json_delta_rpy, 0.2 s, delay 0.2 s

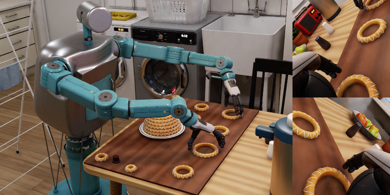R 743 -68 33, 2 2 -100, 81 58 3, 96, tips 15 -18 119, 21 110 122, 4 112 121. L 723 298 47, 3 -2 -100, -77 64 -3, 96, tips 15 11 123, 21 -105 124, 4 -105 126. Base. Camera 1327 -1433 881, -49 78 -39, 86 51 -5

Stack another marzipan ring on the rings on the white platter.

{"right": {"position": {"x": 0.7, "y": -0.2, "z": 0.2}, "thumb": {"thumb_x": 0.0, "thumb_y": 0.0, "thumb_z": 1.1}, "index": {"index_x": 0.0, "index_y": 0.2, "index_z": -0.1}, "middle": {"middle_x": 0.0, "middle_y": -0.9, "middle_z": 1.4}}}
